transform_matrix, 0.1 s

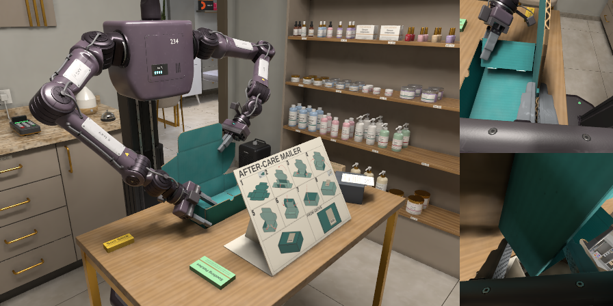R 453 -82 848, 35 69 -63, -44 72 53, 65. L 304 97 991, -1 -81 -58, -100 0 2, 3. Base. Camera 1246 -743 1454, -68 64 -36, 69 73 0
right matrix: -0.824 -0.443 0.353 0.453 -0.093 0.720 0.688 -0.082 -0.559 0.535 -0.634 0.848; gripper: 0.065
left matrix: 0.021 -1.000 -0.011 0.304 -0.585 -0.004 -0.811 0.097 0.811 0.024 -0.585 0.991; gripper: 0.003
base: 0.000 0.000 0.000

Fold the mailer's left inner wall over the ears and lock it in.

right matrix: -0.828 -0.439 0.349 0.451 -0.091 0.720 0.688 -0.081 -0.553 0.538 -0.636 0.846; gripper: 0.066
left matrix: 0.014 -1.000 -0.006 0.305 -0.585 -0.003 -0.811 0.096 0.811 0.015 -0.585 0.989; gripper: 0.000
